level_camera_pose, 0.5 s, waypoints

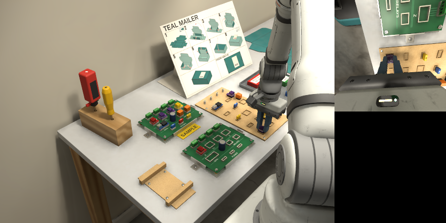R 295 692 839, 0 100 0, -70 0 71, 15. Base. Camera 715, -2 59 81, 100 4 0
R574673460500600500430500571015 B500500500

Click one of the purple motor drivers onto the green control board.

R572666459500600500430500571000
